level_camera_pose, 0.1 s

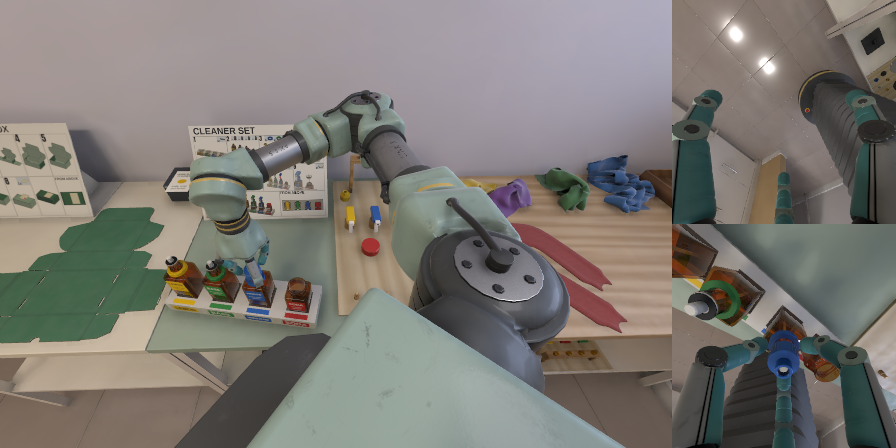R -183 498 320, -1 100 -1, 100 1 3, 43, tips 0 -29 147, 25 15 146, -26 15 147. L -484 310 -246, 0 100 0, 14 0 99, 142, tips 0 82 147, 71 -41 147, -71 -41 147. Base. Head -52 47. Camera 658, 0 74 68, 100 0 0
R454625330499600499600501503043t500500500i500500500m500500500 L379578189500600500514500599142t500500500i500500500m500500500 B500500500 E500500

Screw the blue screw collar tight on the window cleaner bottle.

R455625330500600499580501561043t500501500 L379577189 E501500
